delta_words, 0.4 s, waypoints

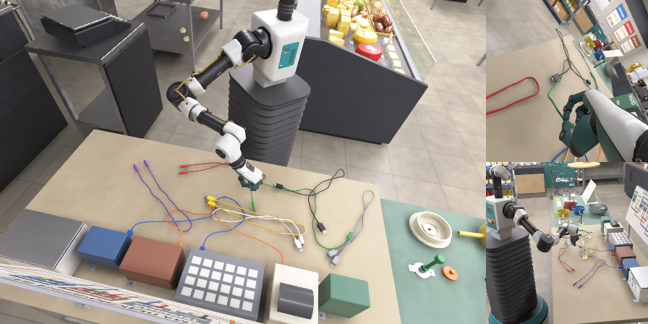R 88 861 608, -3 98 -21, 99 0 -12, 0, tips 19 39 106, 23 50 108, 7 45 63, -10 43 56, -22 42 51. Base. Camera 910, 5 75 66, 100 -7 0

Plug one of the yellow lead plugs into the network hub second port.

R left 1 cw 6t500506497i498494496m500500500r500500500l500500500
